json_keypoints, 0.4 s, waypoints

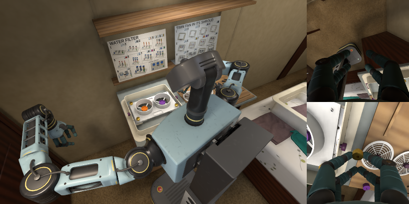R 418 -329 104, -1 -3 -100, 10 -99 3, 18, tips 19 -17 131, 19 17 131, -19 6 127, -19 -7 127. L 453 444 178, -9 -15 -98, 87 -50 0, 33, tips 18 25 131, 19 -25 131, -19 -25 131, -19 25 131. Base. Camera -133 283 828, 59 -37 -72, -58 -81 -6
{"right": {"points": [419.1, -325.5, 223.9, 416.1, -310.1, 103.5, 419.8, -347.6, 104.5], "thumb": [19.0, -17.0, 130.7], "index": [18.6, 16.9, 131.0], "middle": [-18.6, 6.0, 127.2], "ring": [-18.6, -6.7, 127.1]}, "left": {"points": [463.2, 462.6, 295.7, 475.6, 431.2, 177.5, 429.7, 457.8, 177.6], "thumb": [18.5, 24.7, 131.2], "index": [18.6, -24.5, 130.9], "middle": [-18.6, -24.8, 131.0], "ring": [-18.6, 24.9, 131.1]}, "base": [0.0, 0.0, 0.000]}

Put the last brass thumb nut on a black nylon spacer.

{"right": {"points": [472.0, -280.5, 223.9, 462.1, -295.2, 104.6, 479.1, -310.8, 107.4], "thumb": [19.0, -5.6, 127.0], "index": [18.6, -1.0, 123.8], "middle": [-18.6, 1.5, 125.0], "ring": [-18.6, -2.2, 124.9]}, "left": {"points": [462.6, 463.7, 295.5, 475.3, 431.6, 177.6, 430.1, 458.4, 177.1], "index": [18.6, -24.6, 130.9], "middle": [-18.6, -24.9, 131.0], "ring": [-18.6, 24.9, 131.0]}, "base": [-0.1, -0.6, 0.000]}
